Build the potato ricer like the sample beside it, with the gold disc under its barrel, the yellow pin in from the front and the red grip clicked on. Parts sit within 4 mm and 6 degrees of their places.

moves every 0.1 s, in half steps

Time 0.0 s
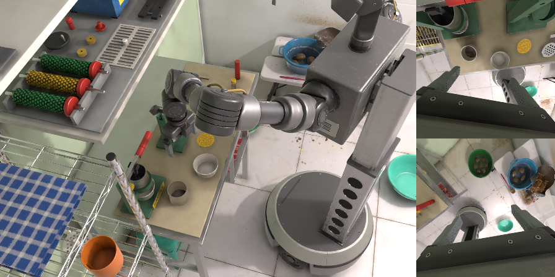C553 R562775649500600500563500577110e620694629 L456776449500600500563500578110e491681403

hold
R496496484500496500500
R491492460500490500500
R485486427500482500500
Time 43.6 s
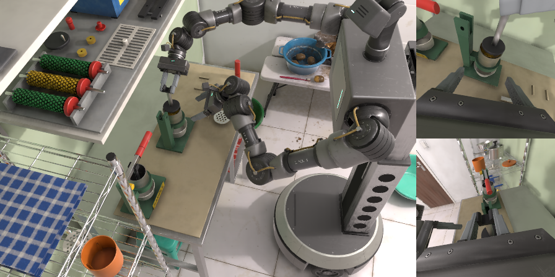C553 R439774509473542413405500530032e524738580 L463797506424564512516500599093e525796434

hold
R500506497
R499512496
R499516496
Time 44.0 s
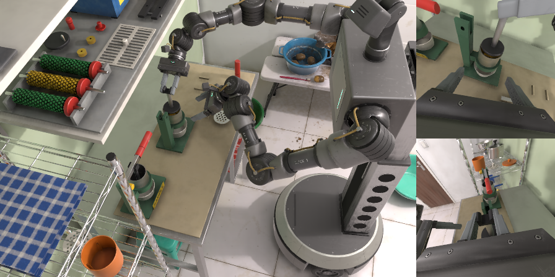C553 R439775509473542413405500530032e524739580 L463797506424564512516500599093e525796434

R500516497
hold
R500502500
hold
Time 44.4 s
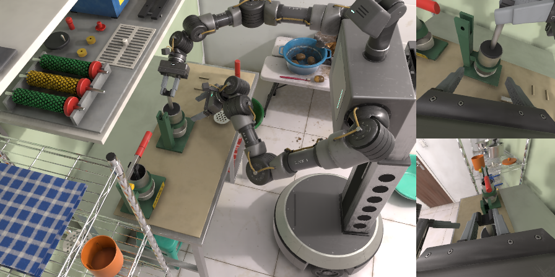C553 R438778509473542414405500530032e524740580 L463797506424564512516500599093e525796434

hold
R502520499
R502544499
R500558500
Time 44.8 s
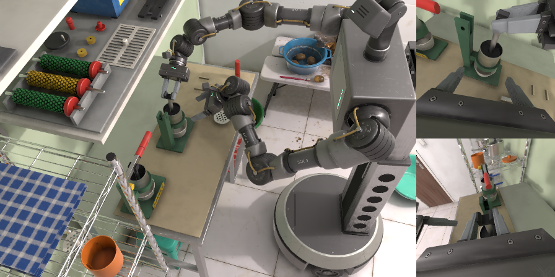C553 R439784508473542414405500530032e524743579 L463797506424564512516500599093e525796434

R500558500
R500548500
R503534500
R503516500
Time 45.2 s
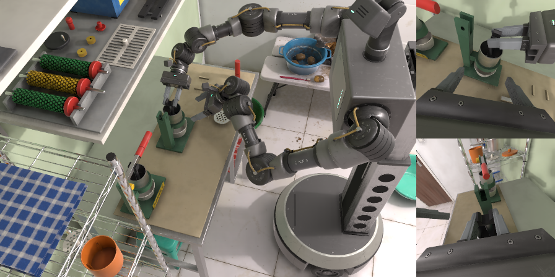C553 R439793509473542413405500530032e524748577 L463797506424564512516500599093e525796434

hold
R500500500
hold
R500500500502500499523
hold
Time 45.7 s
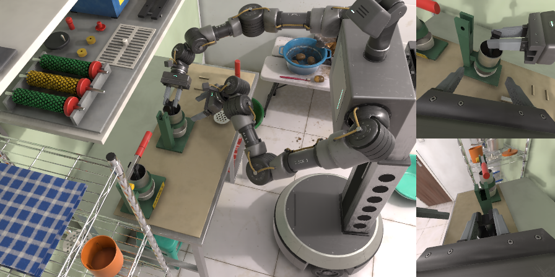C553 R439793509473542414405500530032e524749576 L463797506424564512516500599093e525796434

hold
hold
R500500500
hold
hold
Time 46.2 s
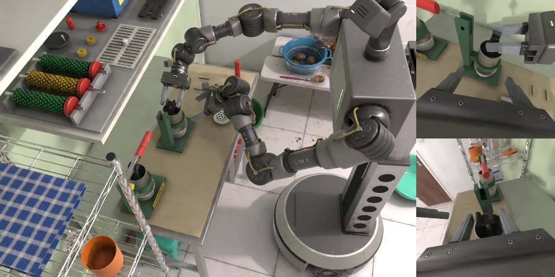C553 R439793509473543414405500530055e524749576 L463797506424564512516500599093e525796434

hold
R507490520 L503506476
R512480541 L503514449
R518472556 L505524418
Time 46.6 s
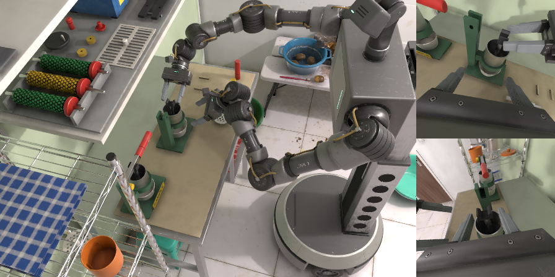C553 R440790514473543414405500530055e525747580 L464799499424564512516500599093e527799430

R522470558500500503500 L507528399
R527476565500500514500 L507532387
R533488570503498525500 L507532387e561552434
R544514572506498540500 L507530399
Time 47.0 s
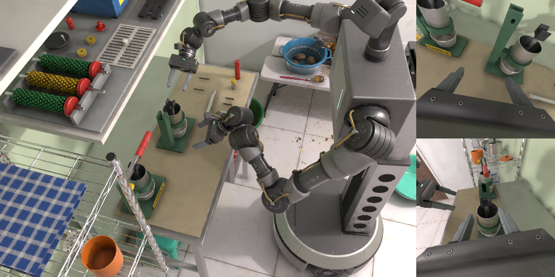C553 R446787528468541414405487530055e532746596 L465806476424564513516500599093e537810415

R553538568509500547500e578530599 L507526417
R564562562513502542500e581536589 L505518438
R568576554516502526500 L502512454
R568590543518502502500 L501506474
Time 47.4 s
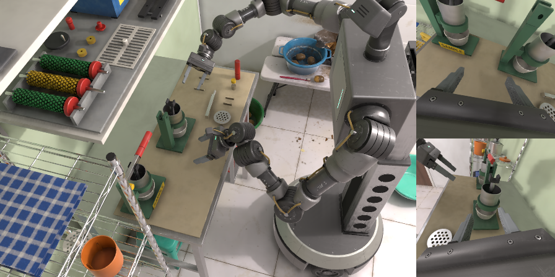C553 R460800540457540419412462528055e548753614 L466809464424564512516500599093e547816409

R566598534519502482500
R559598524519502464500
R554594518518502453500
R540574508515500455500
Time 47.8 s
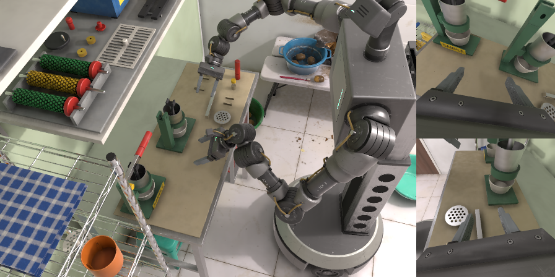C553 R472820545469560426405483526055e551755616 L466809463424564512516500599093e548817408

R530562501512498459500
R517546493508498470500
R507534490504500482500
R504520492503500490500 L500500500
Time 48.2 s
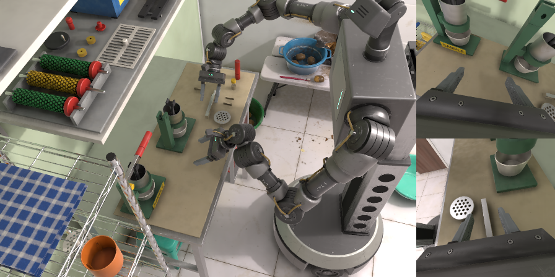C553 R475830544482568429403500524055e545755610 L466809463424564512516500599093e548817408

R503508498
R500500500500500500500e497492500
hold
hold
